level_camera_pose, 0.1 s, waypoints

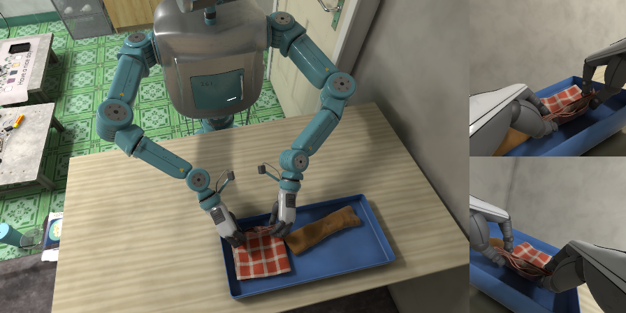R 5 843 257, 46 87 -16, 20 -28 -94, 1, tips 15 37 126, 21 52 126, 4 53 126. L 98 843 277, -36 87 -33, -20 27 94, 1, tips 14 -37 125, 17 -52 125, 4 -52 126. Base. Camera 877, -2 84 54, 100 2 0
R501711314546587484520472406001t500500500i500500500m500500500 L525711319464587467480527594001t500500500i500500500m500500500 B500500500

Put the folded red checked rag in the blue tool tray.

R501711315547587484520472406000t502526490i499483493m500492496 L525711320464587466480528594000t504476490i503516493m500507496 B501501500
